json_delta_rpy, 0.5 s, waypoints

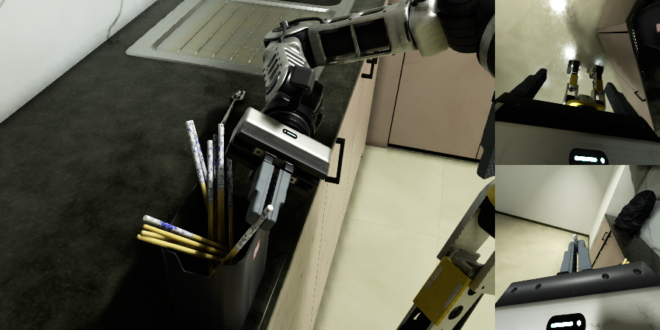R 504 -35 202, 63 76 -14, 73 -53 43, 6. L 341 151 295, 0 0 -100, 0 -100 0, 110. Camera 732 363 596, -38 -72 -59, -89 46 1

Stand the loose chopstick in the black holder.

{"right": {"position": {"x": 0.0, "y": 0.1, "z": 0.2}, "grip": 0.50}, "left": {"position": {"x": 0.0, "y": 0.1, "z": -0.1}}}
